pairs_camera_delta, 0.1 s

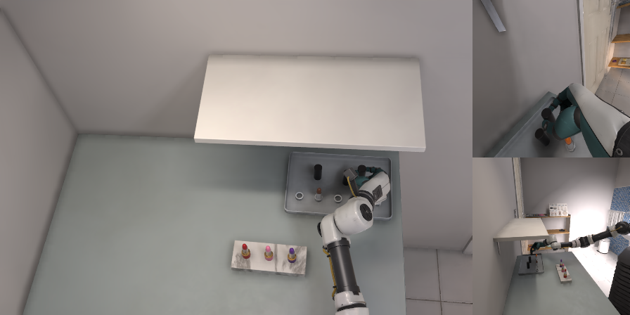R 348 39 1509, -17 -31 94, 95 -29 7, 10, tips 15 29 124, 15 62 125, 7 45 63, -10 43 56, -22 42 51. Base. Camera 1438, -10 -52 -85

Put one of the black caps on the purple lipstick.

position x=-43 y=+20 z=-37 rotation rx=+0.1 ry=+1.0 rz=+1.7 grip=-10 thumb thumb_x=+1 thumb_y=+11 thumb_z=-3 index index_x=+2 index_y=-11 index_z=-3 middle middle_x=+0 middle_y=+0 middle_z=+0 ring ring_x=-1 ring_y=-1 ring_z=+1 little little_x=+1 little_y=-1 little_z=+1 | base forward=+0 left=+0 turn_left=+0.0
